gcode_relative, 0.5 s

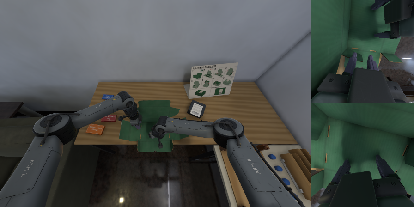R 472 1 18, 23 11 -97, 42 -91 0, 80. L 514 122 92, -11 -14 -98, -99 -2 11, 34. Base. Head 0 57. Camera 230 0 828, 54 0 -84, 0 -100 0

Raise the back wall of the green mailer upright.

T1 G91 G1 X0.0 Y0.0 Z0.0 A0.0 B0.0 C0.0 S79.8
T2 G91 G1 X-6.2 Y0.0 Z-0.5 A0.0 B0.0 C0.0 S34.2
